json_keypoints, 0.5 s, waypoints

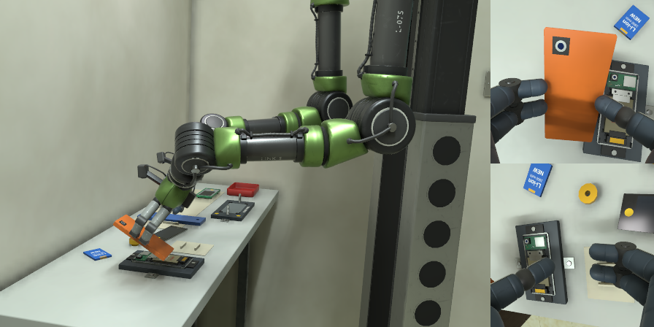R 471 -57 95, 38 15 -91, -33 -90 -29, 32, tips 0 -25 129, 12 24 131, -12 24 131. L 510 121 94, 51 -11 -86, -27 -96 -4, 45, tips 0 30 129, 12 -31 132, -12 -31 132. Base. Camera 442 1075 410, -13 -98 -17, -99 13 5
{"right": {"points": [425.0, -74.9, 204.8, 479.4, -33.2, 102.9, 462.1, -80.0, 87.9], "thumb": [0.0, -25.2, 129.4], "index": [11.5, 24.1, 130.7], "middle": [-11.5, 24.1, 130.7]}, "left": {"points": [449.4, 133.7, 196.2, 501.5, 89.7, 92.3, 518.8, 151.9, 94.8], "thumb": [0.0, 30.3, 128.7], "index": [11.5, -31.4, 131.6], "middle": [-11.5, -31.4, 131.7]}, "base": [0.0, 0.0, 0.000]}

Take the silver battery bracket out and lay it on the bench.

{"right": {"points": [483.5, 24.4, 183.7, 502.9, 58.3, 67.3, 483.1, 10.4, 61.7], "thumb": [0.0, -25.4, 129.5], "index": [11.5, 24.0, 131.0], "middle": [-11.5, 24.0, 131.0]}, "left": {"points": [475.7, 215.2, 191.7, 537.2, 191.2, 88.5, 550.8, 237.6, 97.6], "thumb": [0.0, 8.5, 116.7], "index": [11.5, -12.4, 123.1], "middle": [-11.5, -12.4, 123.1]}, "base": [0.2, 0.1, 0.000]}
